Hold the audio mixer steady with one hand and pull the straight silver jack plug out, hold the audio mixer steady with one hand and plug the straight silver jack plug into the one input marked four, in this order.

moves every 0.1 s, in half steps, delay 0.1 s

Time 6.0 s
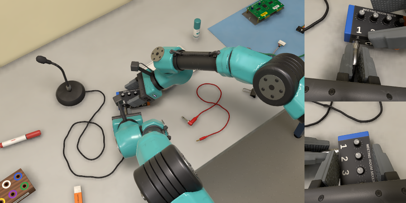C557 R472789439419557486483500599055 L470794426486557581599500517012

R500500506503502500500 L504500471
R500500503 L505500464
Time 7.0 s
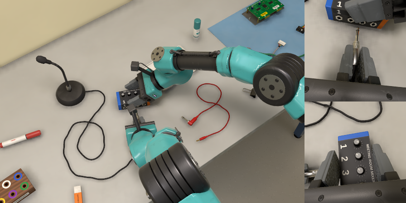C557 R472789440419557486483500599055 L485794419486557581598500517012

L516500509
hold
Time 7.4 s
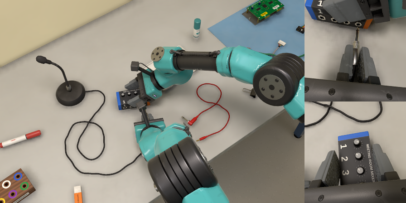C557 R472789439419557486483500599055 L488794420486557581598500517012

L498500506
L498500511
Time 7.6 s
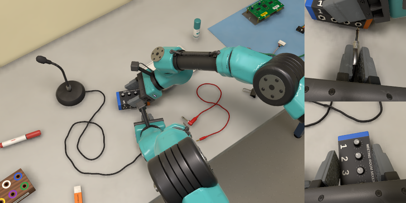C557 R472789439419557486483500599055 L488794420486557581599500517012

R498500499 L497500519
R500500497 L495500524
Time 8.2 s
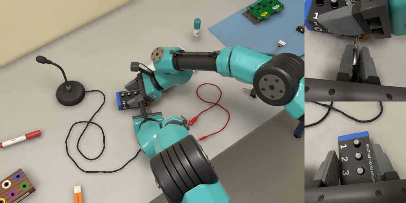C557 R472789439419558486483500599055 L487794427486558580598500517012

R499502489 L497498524
L498498517
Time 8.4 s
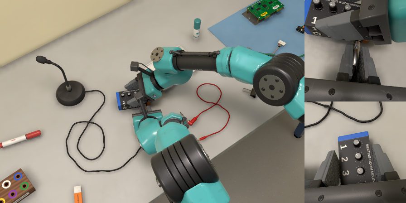C557 R472789439419558486483500599055 L486794429486558580598500517012

R500502494497502500500 L499498507
R500502500497500500500 L500498503
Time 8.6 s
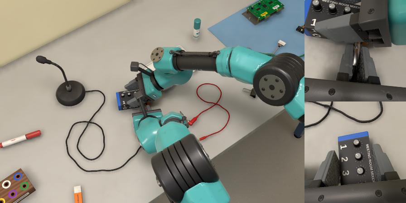C557 R472789439419558486483500599055 L486794429486558580598500517012

R502502501500500500500 L502498501
R502502504502498501500 L501498498
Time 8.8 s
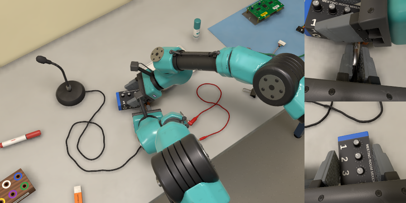C557 R472789439419558486483500599055 L486794429486557581598500517012

hold
hold
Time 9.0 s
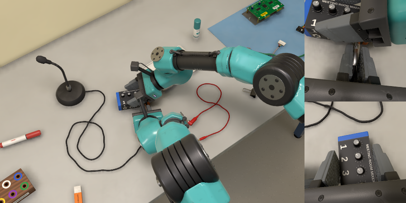C557 R472789439419557485482501598055 L486794429486557581598500517012

R500502503 L500500497500500500518
R500502503501500498504
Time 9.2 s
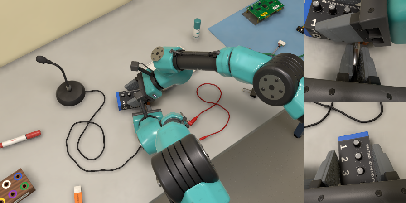C557 R472789439419557485482501598055 L486794429486557581598500517017

hold
R502502501502500501517 L501498498
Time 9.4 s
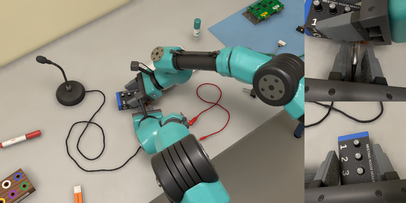C557 R472789439420557485482501598055 L486794429486557581598500517029

L502494489
R500500500501500498515 L503484479500500500504
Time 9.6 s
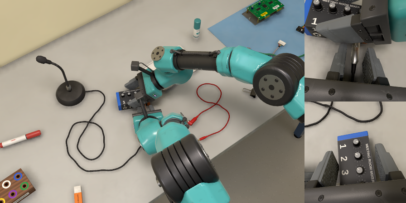C557 R473789440419557485482500598072 L487794427486557581598500517030

R501496498 L504460471
R507486501 L508438467500500500506
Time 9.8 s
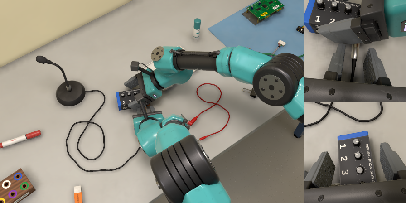C557 R473789439420558485482500598078 L487790424486557581598500518033

R520460504 L506420468
R532432506 L505412473500502500504
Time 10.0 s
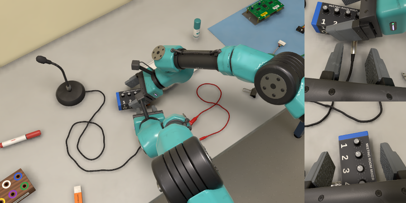C557 R474785440419558485482500598078 L488781421486557581598500517039

R542410507 L504416477
R543404505500500500503 L502430483
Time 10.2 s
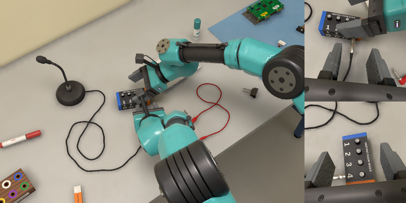C557 R479775441419557486482500598078 L488771418486557581599500517043

R534418506 L502450489
R523440504 L502468494
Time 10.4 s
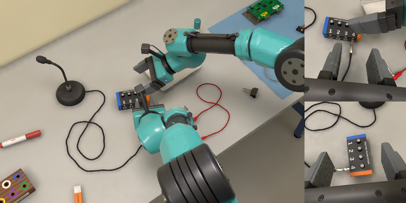C557 R483766441419557486483500598081 L489766417486557581599500517043

R511470502 L500486497
R503492500 L500496500500500500503
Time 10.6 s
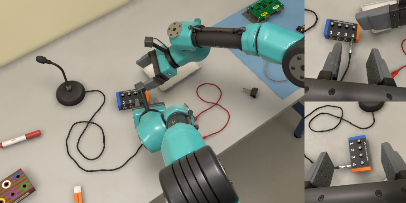C557 R485762442419557486482500598081 L489764416486557581599500517043

R500500500
L500500500
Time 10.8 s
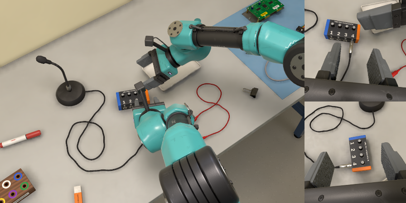C557 R485762442419557486482500598081 L489764416486557581599500517046

hold
hold
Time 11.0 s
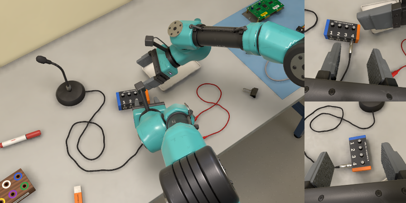C557 R485762442419557486482500598081 L489764416486557581599500517046

hold
hold
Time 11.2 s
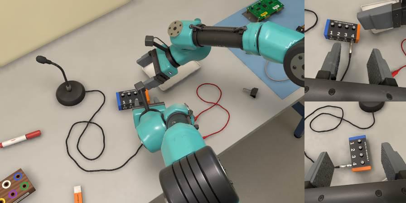C557 R485762442419557486482500598081 L489764416486557581599500517046

hold
hold
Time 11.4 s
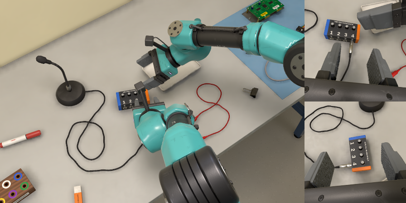C557 R485762442419557486482500598081 L489764416486557581599500517046

hold
hold
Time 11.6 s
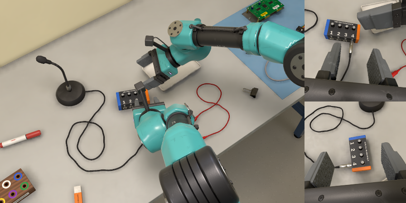C557 R485762442419557486482500598081 L489764416486557581599500517046

done
